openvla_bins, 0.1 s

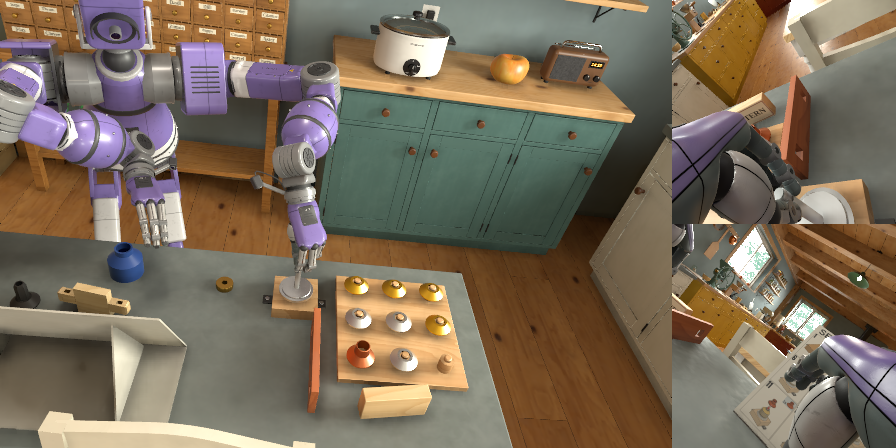R -380 31 1103, 8 99 11, 44 6 -90, 96, tips 15 -12 123, 21 106 124, 4 106 125, -13 107 122. L -78 87 1108, -13 77 63, -45 -61 65, 3, tips 15 -37 125, 24 -55 125, 6 -54 126, -10 -43 56. Base. Camera 888, 14 -77 -62

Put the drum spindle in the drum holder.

128 128 128 128 128 128 255 128 128 128 128 128 128 128 128 128 128 128 128 128 130 129 128 128 128 0 128 128 128 128 128 128 128 128 128 128 128 128 128 128 128
